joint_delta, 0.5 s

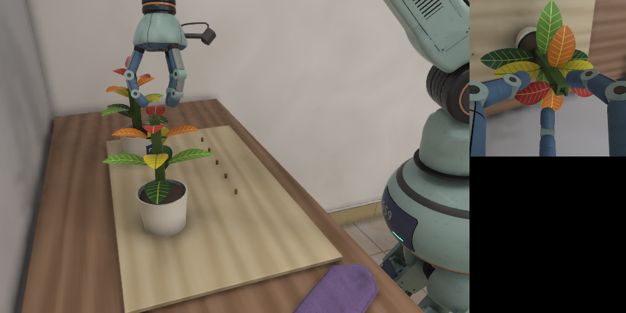R joints 10 28 71 20 77 -83, 562 -16 271, 2 31 -95, 37 88 29, 47, tips 0 -30 147, 27 15 147, -29 17 147. Torso joints 278. Base. Camera 496 677 499, -9 -89 -45, -100 10 0

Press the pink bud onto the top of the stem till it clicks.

R549571431415506306513t500492500i507503500m496502500
